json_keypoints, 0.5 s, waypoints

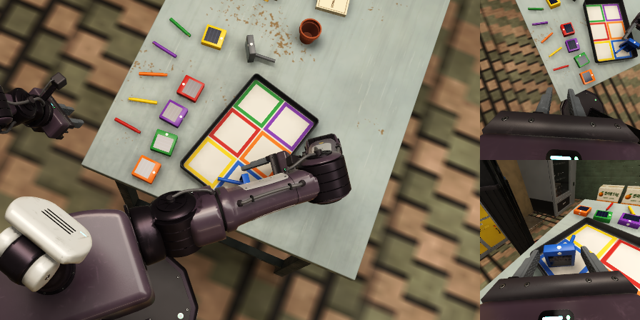R 176 -463 52, 10 90 -43, 99 -10 0, 82. L 427 -87 231, 9 -44 -89, -94 -32 6, 30. Camera -97 -175 1561, 22 -18 -96, -34 -94 10
{"right": {"points": [164.9, -570.4, 104.0, 125.5, -457.5, 51.8, 227.2, -468.3, 52.2]}, "left": {"points": [416.2, -33.3, 337.8, 404.0, -94.7, 232.4, 450.9, -78.5, 229.3]}}

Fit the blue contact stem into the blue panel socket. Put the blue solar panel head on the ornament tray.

{"right": {"points": [162.8, -586.4, 161.6, 123.5, -473.4, 109.5, 225.1, -484.2, 109.8]}, "left": {"points": [416.5, -33.5, 337.7, 404.2, -94.8, 232.3, 451.1, -78.7, 229.2]}}
